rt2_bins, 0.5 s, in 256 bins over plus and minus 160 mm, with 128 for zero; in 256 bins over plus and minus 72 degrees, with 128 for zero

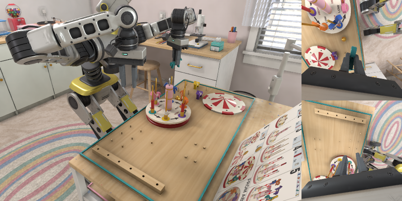R 385 -270 240, 0 0 -100, -93 -38 0, 26. L 357 122 199, 0 0 -100, -90 44 0, 14. Base. Camera 793 -739 527, -49 72 -50, 83 56 0

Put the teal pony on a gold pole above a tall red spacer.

0 128 128 128 128 128 128 194 130 89 134 127 128 92 235 128 128 128
